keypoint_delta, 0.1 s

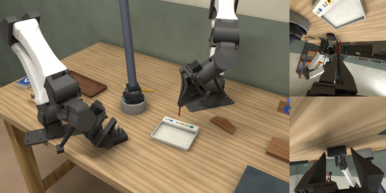R -128 611 669, 63 67 39, -52 0 85, 75. L 116 483 689, -79 59 -18, 24 3 -97, 3. Camera 630, 0 55 83, 100 0 0

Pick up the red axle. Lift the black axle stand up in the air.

R500501500500500501500499501 L500500500499500504501500496
